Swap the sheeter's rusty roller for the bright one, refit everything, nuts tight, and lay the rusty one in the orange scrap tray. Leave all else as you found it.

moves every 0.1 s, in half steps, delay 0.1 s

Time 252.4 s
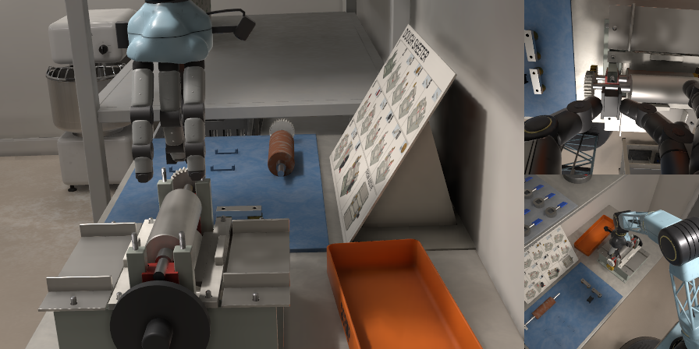C520 R470571480500600500496500400019t500476675i530594676m500519677r470596676e395427527

R500500500
hold
hold
R500502500
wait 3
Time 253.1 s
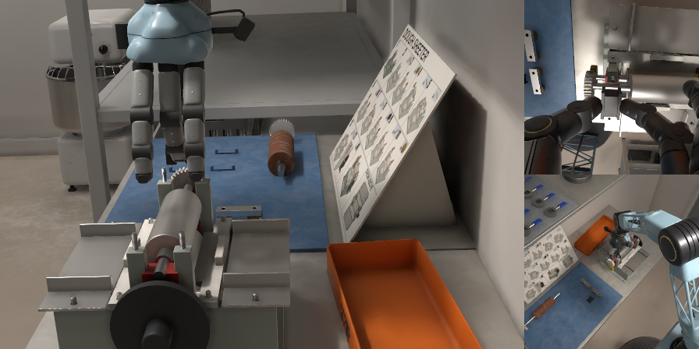C520 R470571480500600500496500400019t500476675i530594676m500519677r470596676e395427527

R500506500
R499512498
R499520498
R499524498
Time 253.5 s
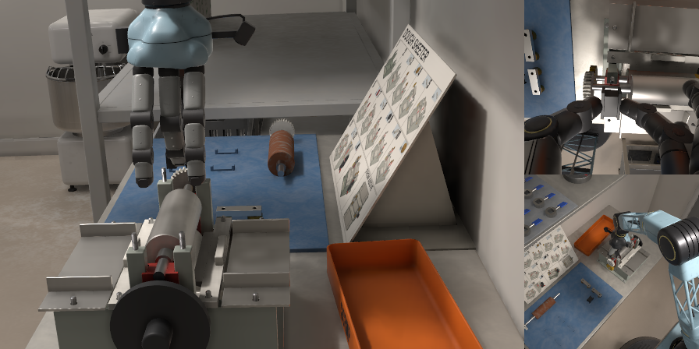C520 R470573480500600500496500400019t500476675i530594676m500519677r470596676e395428526

R500520500
R498514501
R498510501
R500510500
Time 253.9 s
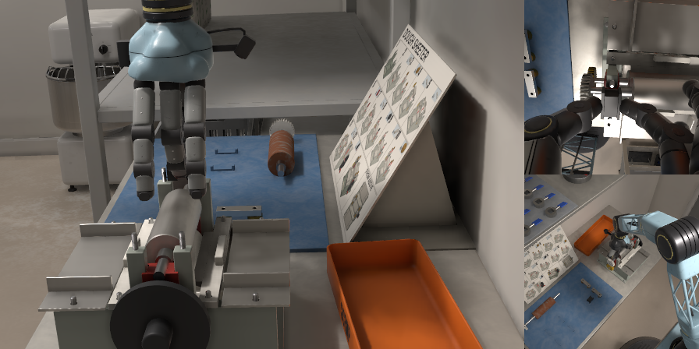C520 R470577480500600500496500400019t500476675i530594676m500519677r470596676e397429525

R502510499
R500512500
R498512501
R500512500
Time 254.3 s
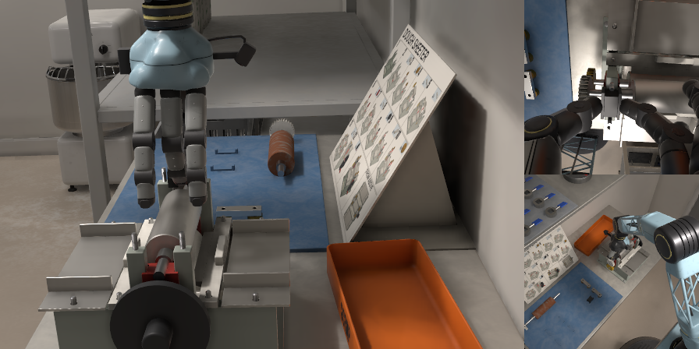C520 R470579480500600500496500400019t500476675i530594676m500519677r470596676e399430525

hold
hold
hold
Rt500507497m500491497
R499500498t500502499m500497499
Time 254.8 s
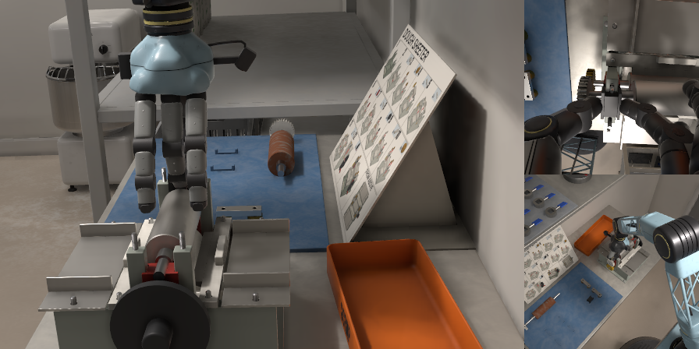C520 R470581480500600500496500400019t500476675i530594676m500519677r470596676e399431525

Rt500499500m500501500
hold
Rt500499500
Rt500499500m500501500
Rt500496500i500502499m500503500r500502499
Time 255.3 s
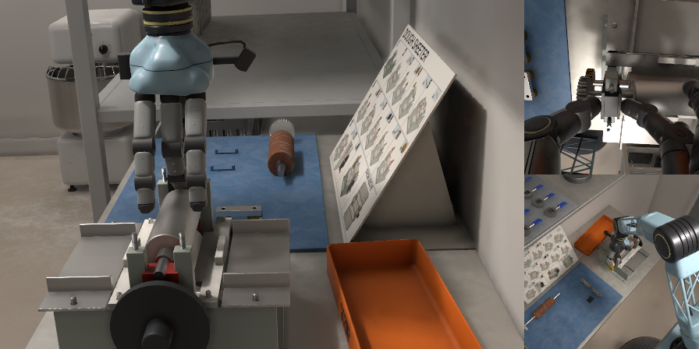C520 R470581480500600500496500400023t500475675i530594676m500521678r470596676e399431525

Rt500495500m500505500
Rt500495500
R500500500t500495501m500505500
Rt500495501m500505500
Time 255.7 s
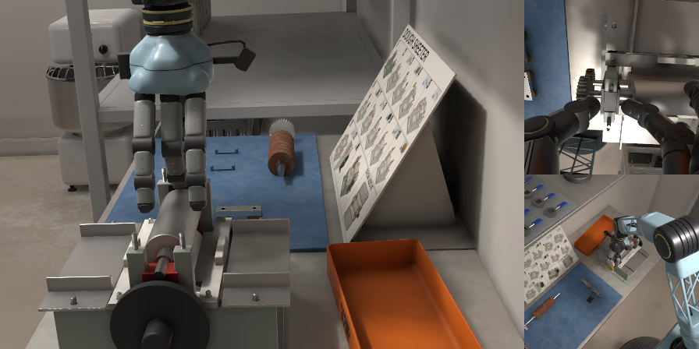C520 R470580480500600500496500400026t500473675i530596675m500523677r470597675e399431525

R499500498t500495501m500505501
Rt500495501m500505501
hold
Rt500496501m500505501
Rt500498501i500529482m500503501r500527482
R500502500t500503500i500526484m500496500r500525484
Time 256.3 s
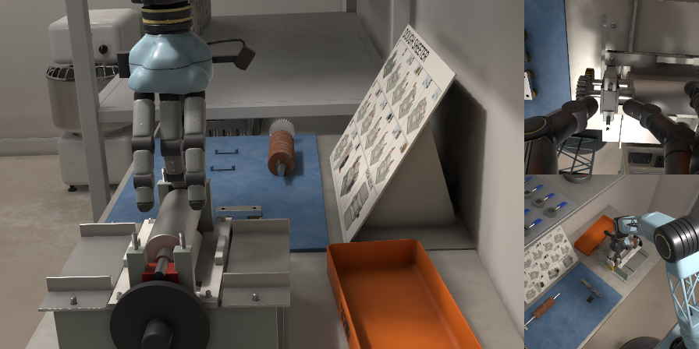C520 R470580479500600500496500400030t500471675i530597675m500524676r470598675e399431524

R500500500t500507499i500513492m500491498r500513492
R500492500t500509498i500497502m500488497r500493505
R500478500i500497503r500492506
R500460503500494500500t500502500i500505496m500499500r500499501
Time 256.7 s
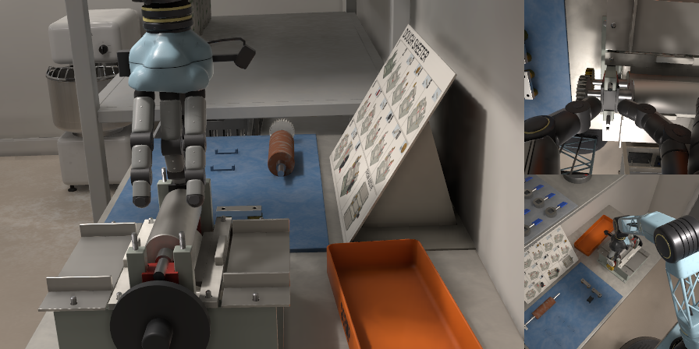C520 R470579479500600500496500400015t500477674i530611668m500516675r470613666e399431525

R499448511500484500500t500495501i500509493m500509502r500508494
R496444537500470500500t500491502i500511491m500514504r500512490
R491450566500458500500i500509493m500513503r500510492
R488464594498450501500
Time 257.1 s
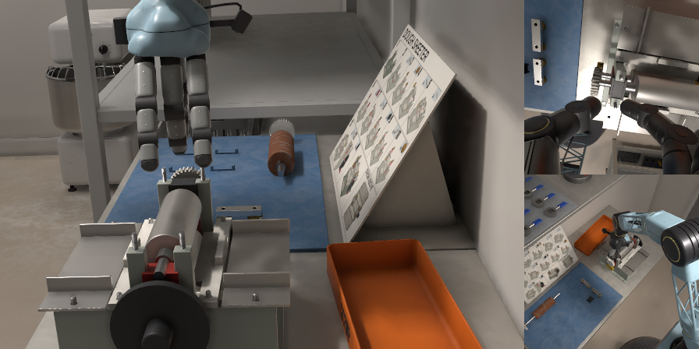C520 R469569484500600500512500401026t500473675i530621660m500523677r470620660e393426527

R488480612498446501500r500503498
R488496620500442500500
R487506618501442502500
R486522614501442502500
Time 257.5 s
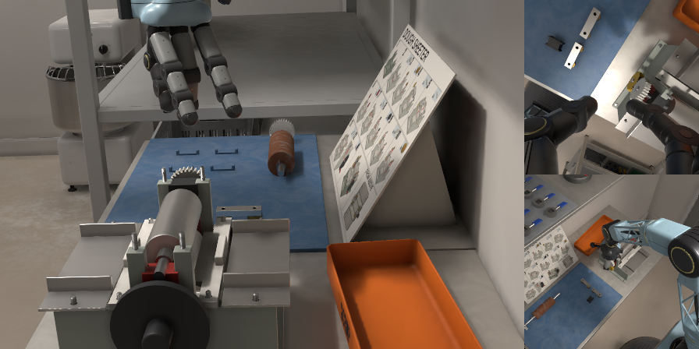C520 R466565508501600499550499413035t500470676i530624658m500528678r470625657e384420534

R489538611501442502500
R492560602500442500500
R496576591500442500500
R496592575503442500500
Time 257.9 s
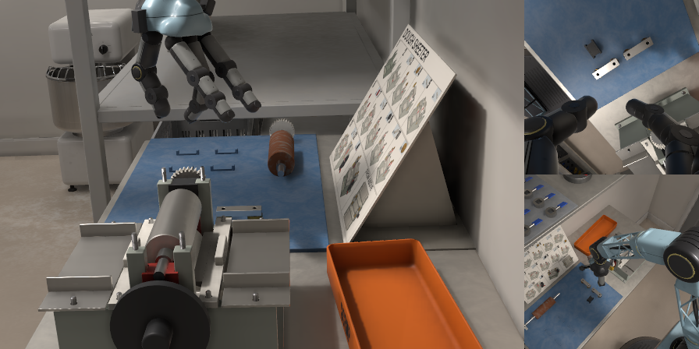C520 R464575530500600499582499442035t500470676i530624658m500529678r470625657e385420539

R499598562503444500500
R498598548502448499500
R497590538500454500500
R497576525502462499500
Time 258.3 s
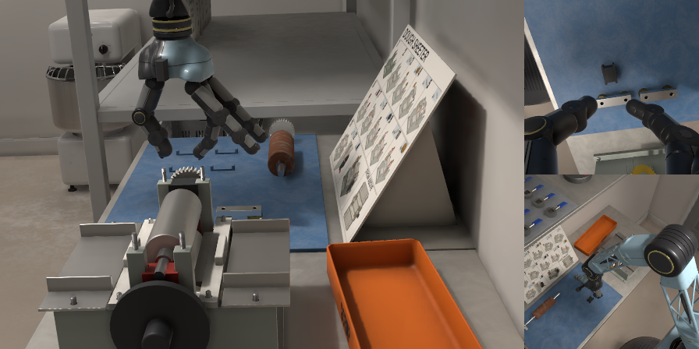C520 R463595542499600500598500479035t500470676i530624658m500529678r470625657e398428540

R500562513500470497500
R499544506500482497500
R500530503500490500500
R500514500
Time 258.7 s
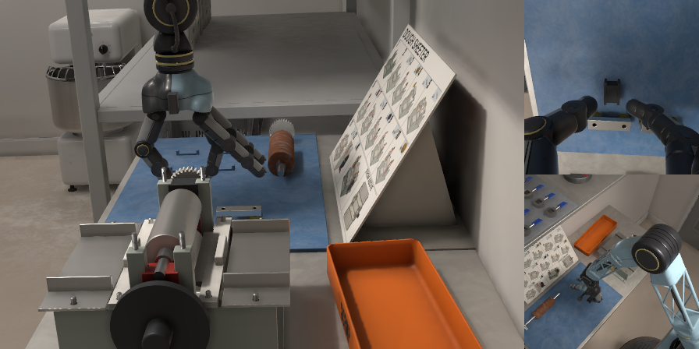C520 R463607545500600500600500498035t500470676i530624658m500529678r470625657e408435539

hold
hold
R500500500
R502502499
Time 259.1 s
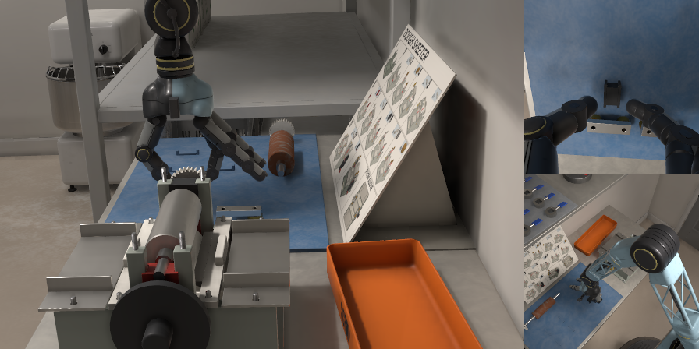C520 R463608545500600500600500499035t500470676i530624658m500529678r470625657e409437539

R502510499
R500518500
R500528500
R500532500
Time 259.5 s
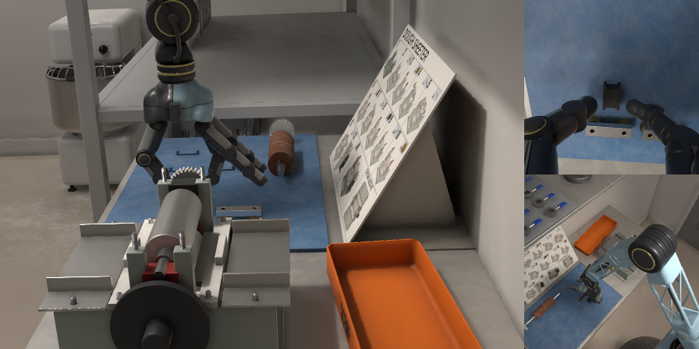C520 R463611545500600500600500499035t500470676i530624658m500529678r470625657e410438539

R500528500
R500516500
R499506498
hold
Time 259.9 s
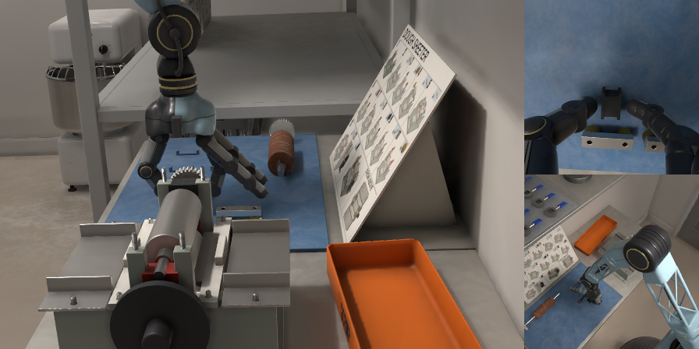C520 R463616545500600500600500499035t500470676i530624658m500529678r470625657e414442539

hold
R500500500t500501500m500499500
Rt500504500m500496500
hold
Rt500504500m500496500
Rt500504500m500496500
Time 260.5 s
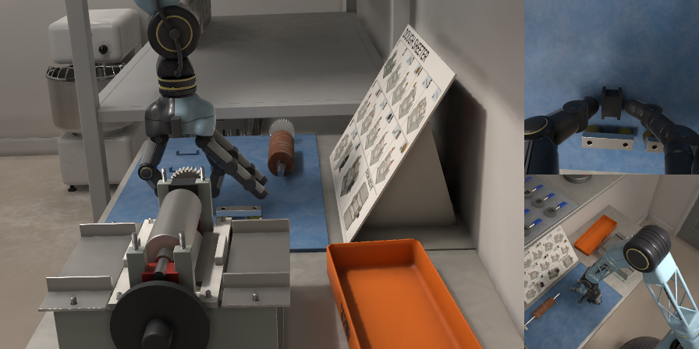C520 R463616545500600500600500499030t500472676i530624658m500526678r470625657e414442539

Rt500504500m500496500
Rt500504500m500496500
Rt500504500m500496500
Rt500501499m500497499
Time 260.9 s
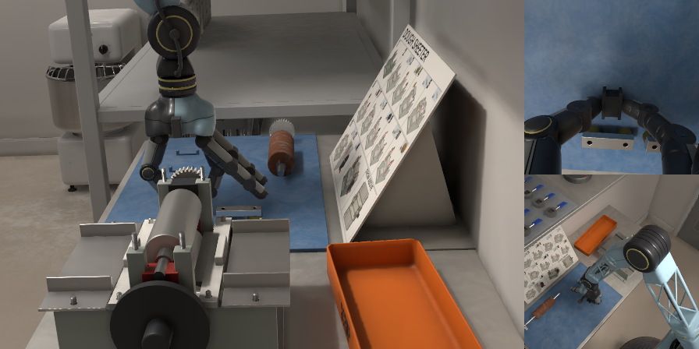C520 R463616545500600500600500499022t500476676i530624658m500522678r470625657e414442539

Rt500504498i500499501m500492497r500497502
Rt500508497i500494505m500487495r500493506
Rt500509497i500490508m500486495r500492507
Rr500492506
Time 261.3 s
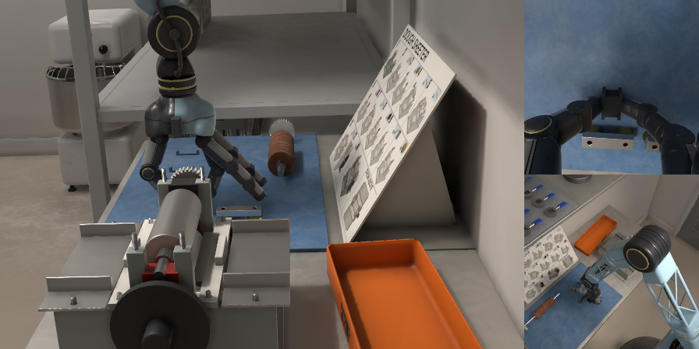C520 R463616545500600500600500499020t500477675i530621661m500521677r470621661e414442539

Ri500492506r500492506
Ri500492505r500492506
Ri500492505r500492505
Ri500492505r500492505
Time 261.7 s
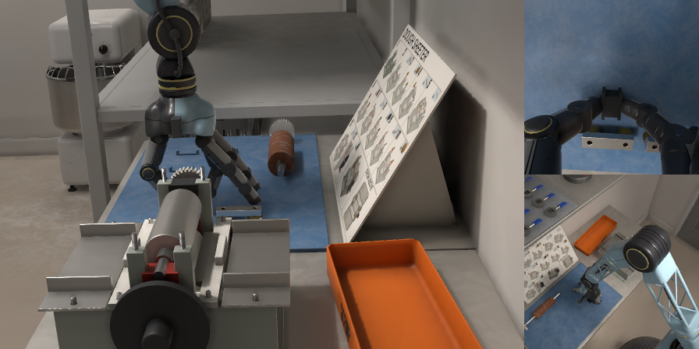C520 R463616545500600500600500499020t500477675i530610669m500520677r470612668e414442539

R500498500i500492505r500495503
R500488500i500493504r500494503
R500476500500498500500
R500460497500492500500e472474484
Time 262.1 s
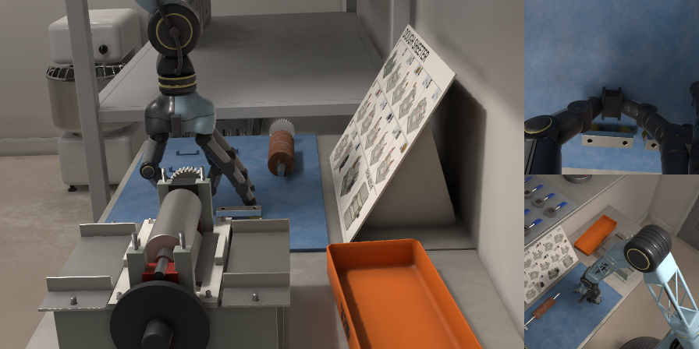C520 R463614545500600500600500499020t500477675i530601674m500520677r470603672e414441539

R501444494500486500500i500497501r500495502
R500424484500480500500r500495502
R500410477500474500500
R500398464500470500500i500497501r500496502
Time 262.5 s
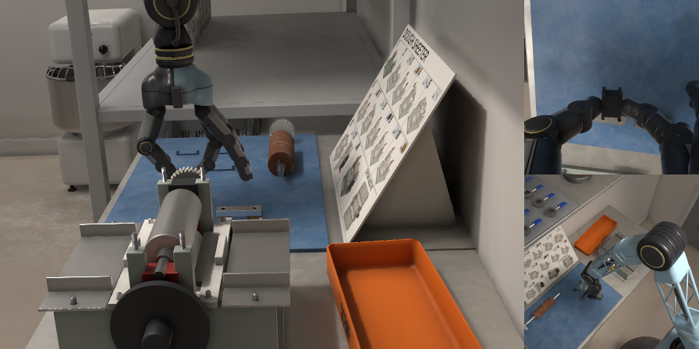C520 R463601543500600499599500511020t500477675i530598675m500520677r470597675e406434536

R501392453500466500500
R502392445501464502500
R503396436501464502500
R503408421501464502500
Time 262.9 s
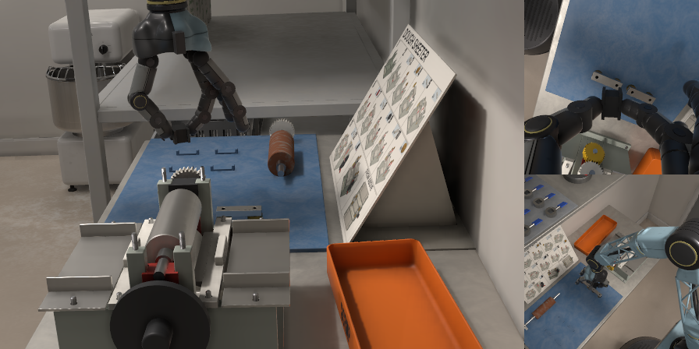C520 R464579533501600500593499536020t500477675i530595676m500520677r470594676e389423528

R503422408498464501500
R503442392498464501500
R504460384501464502500
R505478378501464502500
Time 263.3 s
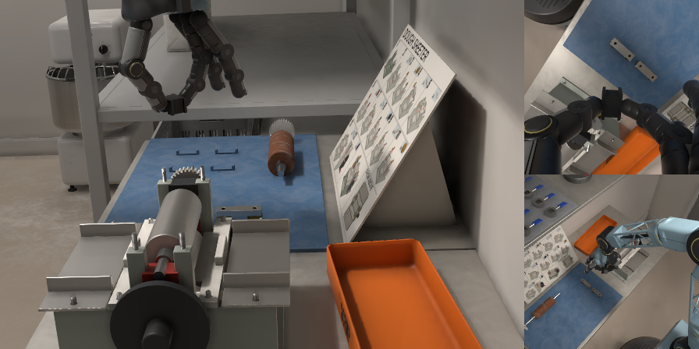C520 R464564513500600500581500559020t500477675i530595676m500520677r470594677e378419521

R505492375500464500500
R504498377497464500500
R504500377497464500500
R504500377497464500500
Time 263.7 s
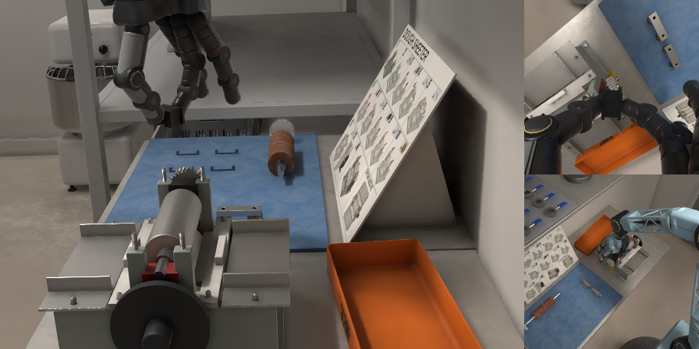C520 R466562488500600500562500579020t500477675i530595676m500520677r470594677e376421508

R504500377500464500500
R504500377500464500500
R504500377499466498500e495534430
R505502378497466500500e495538430
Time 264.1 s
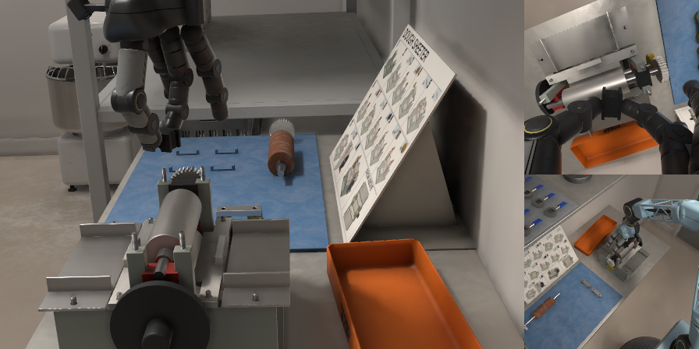C520 R467562461500600501539499592020t500477675i530595676m500520677r470594677e376427494

R503504379497466500500
R505514394499468498500
R502522413499472498500
R502530439499478498500
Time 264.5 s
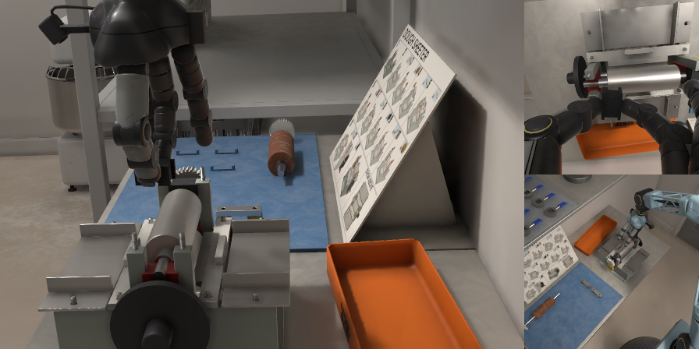C520 R468564438500600501515499599020t500477675i530595676m500520677r470594677e375436479

R501536460497484500500
R501530482497490500500
R501520494
R498508501
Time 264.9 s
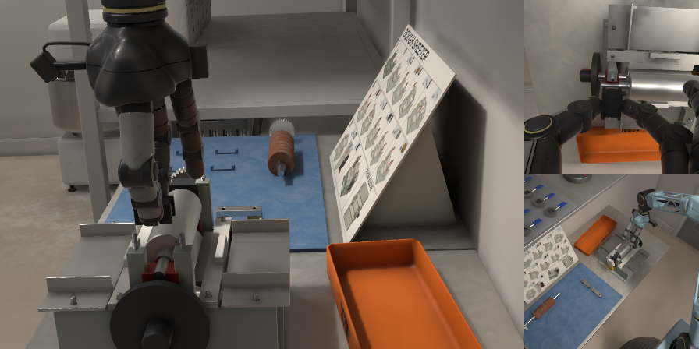C520 R468571430500600500505500600020t500477675i530595676m500520677r470594677e377443472

hold
hold
R500500500
hold
R502506499
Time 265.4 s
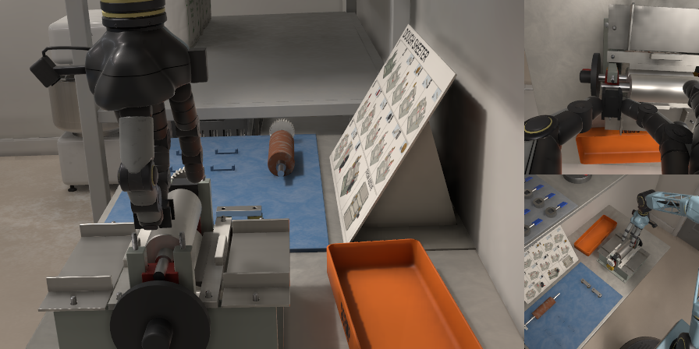C520 R468571431500600500505500600020t500477675i530595676m500520677r470594677e377443472

R503512500
R501520502
R501524502
R500520500
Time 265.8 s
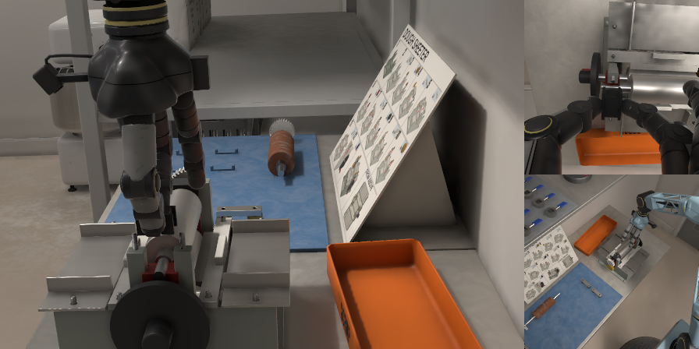C520 R468574430500600500505500600020t500477675i530595676m500520677r470594677e378444471

R500512500
R500508500
R500508500
R500512500
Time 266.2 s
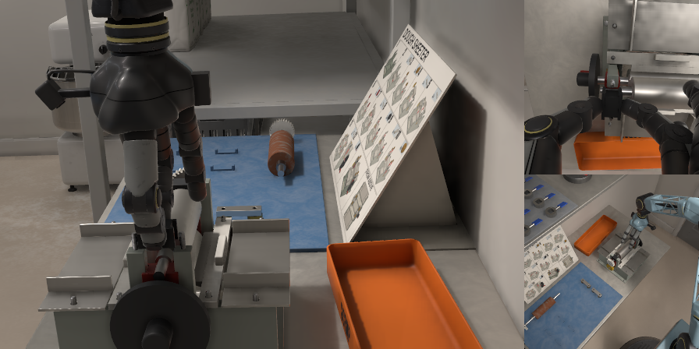C520 R468577431500600500505500600020t500477675i530595676m500520677r470594677e379445471

R500514500
R498512501
R500510500
R500506500
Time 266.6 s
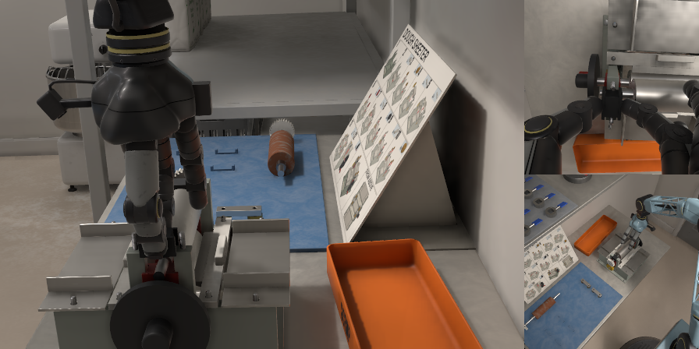C520 R468580431500600500505500600020t500477675i530595676m500520677r470594677e380447470

hold
hold
Rt500507498m500490497
Rt500502499m500497499
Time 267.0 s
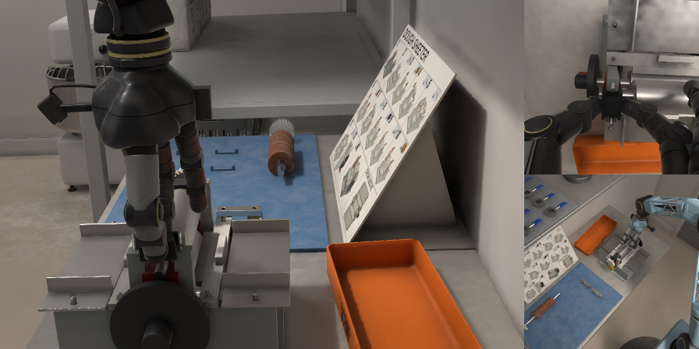C520 R468581431500600500505500600020t500477675i530595676m500520677r470594677e380447470

Rt500499500m500501500
hold
Rt500499500
Rt500499500m500500499
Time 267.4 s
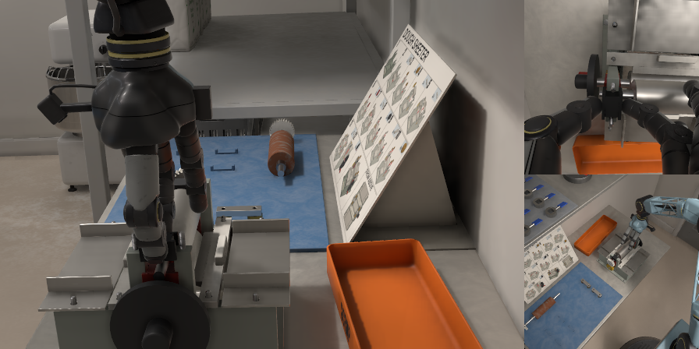C520 R468581430500600500505500600023t500476675i530595676m500522678r470594677e380447470

Rt500497500m500503500
Rt500496500
hold
Ri500514492m500502500r500515492
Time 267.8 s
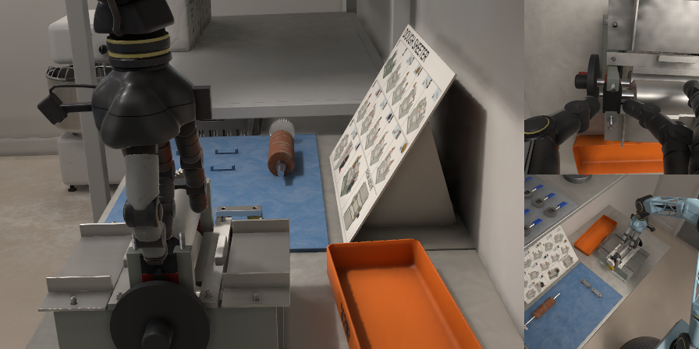C520 R468581430500600500505500600028t500473675i530595676m500525678r470594677e380447470

Ri500517491r500520489
Ri500517490r500519489
Ri500512492r500512492
R500498500i500508495
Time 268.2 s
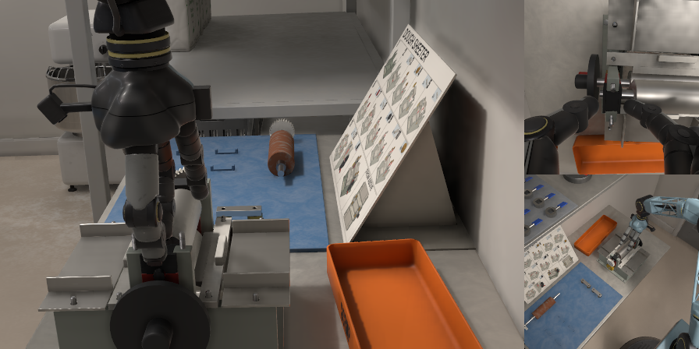C520 R468581430500600500505500600030t500472675i530611667m500525677r470613666e380447470

hold
Ri500503498r500503498
Ri500503497m500501501r500505496
Ri500505496r500506495
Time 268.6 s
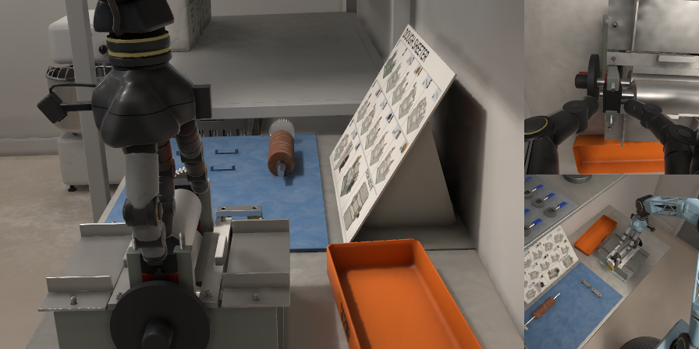C520 R468580430500600500505500600031t500472675i530618663m500526677r470618662e380447470

R498490501t500499500i500508493
R498476501r500503497
R501458504500510500500i500505496r500502498
R503448513502524499500
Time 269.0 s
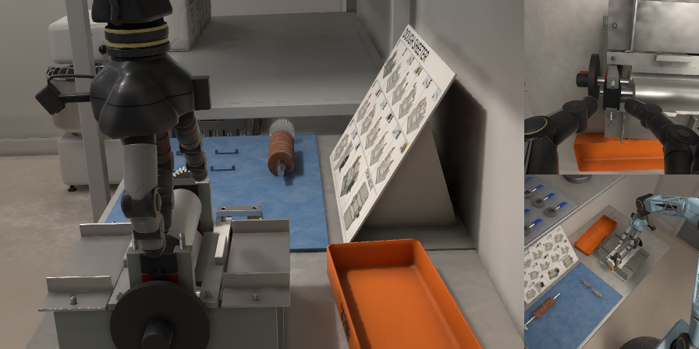C520 R468577431500600500505500600032t500471675i530623659m500527678r470623658e379446470

R508446539502542499500
R511452568501556502500r500501499
R517464594501568502500
R521478609501574502500
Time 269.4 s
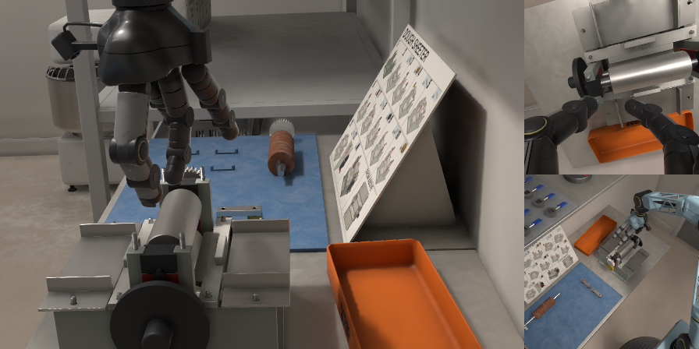C520 R470567441500600500538500592032t500471675i530624657m500527678r470624657e379438479

R520490612501576502500
R520496612501574502500
R520500612501574502500
R519500610500572500500
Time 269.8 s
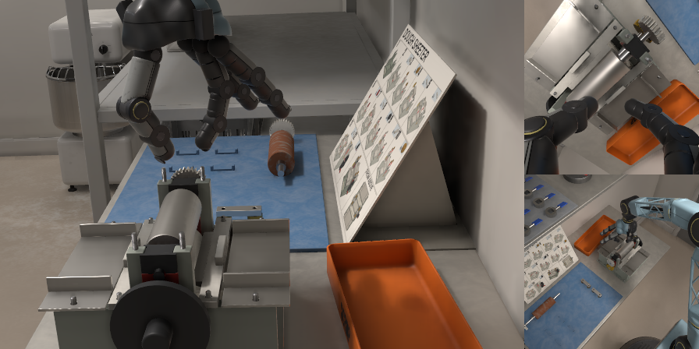C520 R474565464500600500581500558032t500471675i530624657m500527678r470625657e383431496

R519500610500572500500
R519500610503574500500
R521500609503574500500
R521500609501574502500
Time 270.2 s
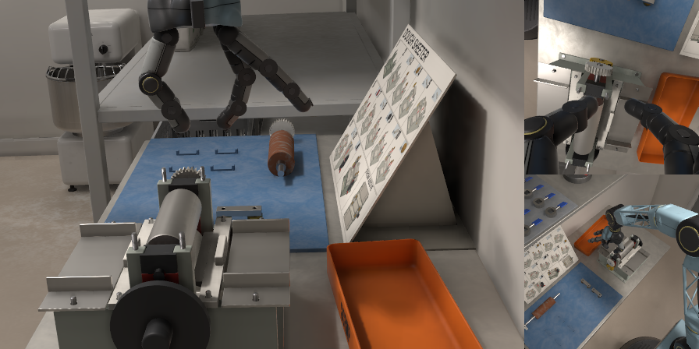C520 R478565487500600500600500507032t500471675i530624657m500527678r470625657e388427511

R519502610501572502500
R519508610500572500500
R518518606500574500500
R518540599502576499500
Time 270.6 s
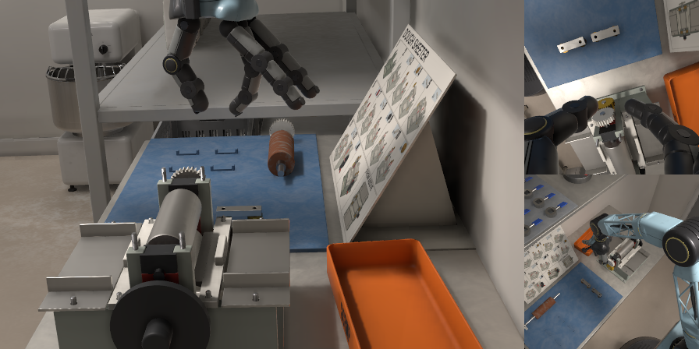C520 R482566510500600499589500455032t500471675i530624657m500527678r470625657e392425526

R516566587503576500500
R513592567501578502500
R510608548500578500500
R505608529500574500500e563548531
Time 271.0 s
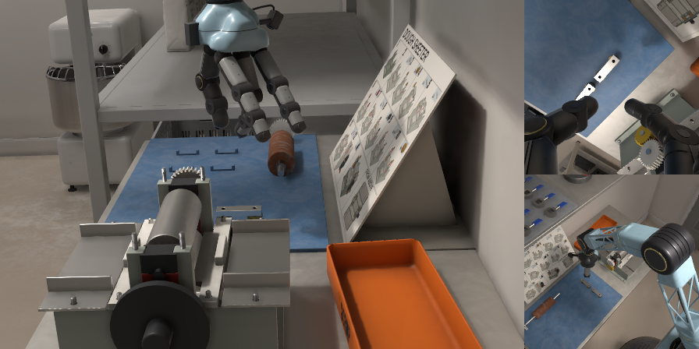C520 R485581527499600500551500414032t500471675i530624657m500527678r470625657e401430538

R501600514502568499500
R501584504500558497500
R501570502499546498500
R501548502499530498500
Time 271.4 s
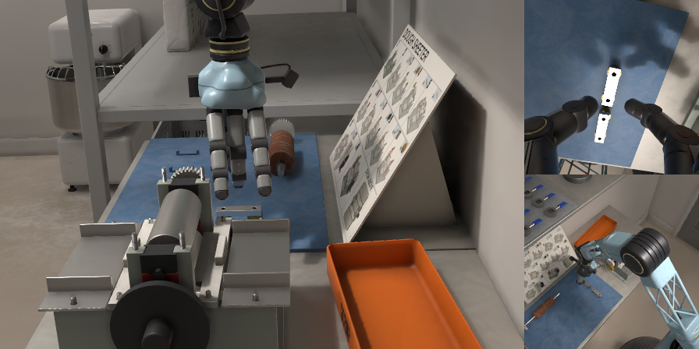C520 R485601530500600500506500400032t500471675i530624657m500527678r470625657e413441544

R500534500500518500500
R499518498
hold
hold
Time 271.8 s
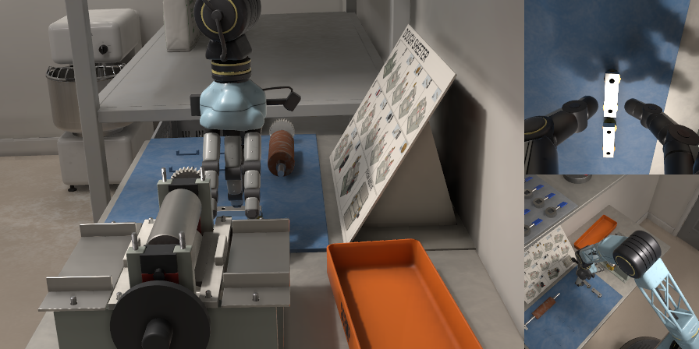C520 R485608530499600500494500400032t500471675i530624657m500527678r470625657e418446547

hold
R500508500
R500520500
R498530501
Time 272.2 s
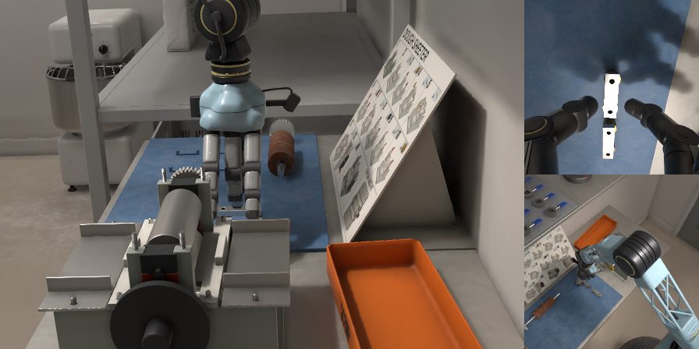C520 R485608530499600500495500400032t500471675i530624657m500527678r470625657e418446546

R498532501
R500526500
R499516498
hold
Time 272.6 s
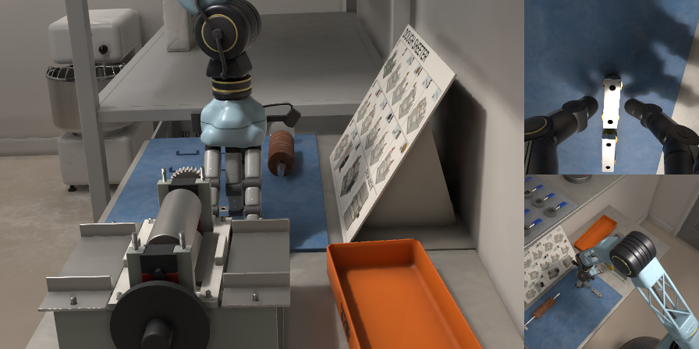C520 R485614530499600500495500400032t500471675i530624657m500527678r470625657e422449546

R500502500
hold
Rt500502501m500496500
Rt500504501m500494500
